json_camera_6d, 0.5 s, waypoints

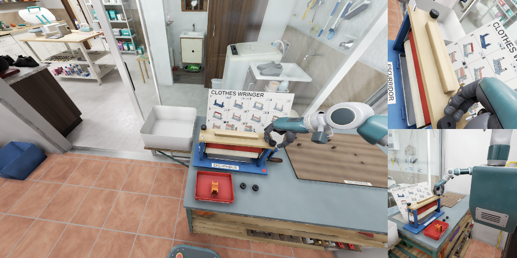R 318 51 535, 0 69 72, -65 -55 53, 29, tips 15 25 124, 24 69 125, 6 69 125, -10 40 66, -21 39 59. Base. Camera 623, 0 -69 -72
{"arm": {"position": [0.318, 0.051, 0.535], "rotation": [-0.759, 0.472, -0.448, -0.651, -0.546, 0.528], "gripper": 0.029, "thumb": [0.015, 0.025, 0.124], "index": [0.024, 0.069, 0.125], "middle": [0.006, 0.069, 0.125], "ring": [-0.010, 0.040, 0.066], "little": [-0.021, 0.039, 0.059]}, "base": [0.000, 0.000, 0.000]}

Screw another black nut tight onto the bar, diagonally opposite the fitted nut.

{"arm": {"position": [0.317, 0.052, 0.536], "rotation": [0.133, 0.713, -0.688, -0.991, 0.096, -0.092], "gripper": 0.030, "thumb": [0.015, 0.024, 0.124], "index": [0.024, 0.069, 0.126], "middle": [0.006, 0.069, 0.125], "ring": [-0.010, 0.040, 0.065], "little": [-0.022, 0.039, 0.059]}, "base": [0.000, 0.000, 0.000]}
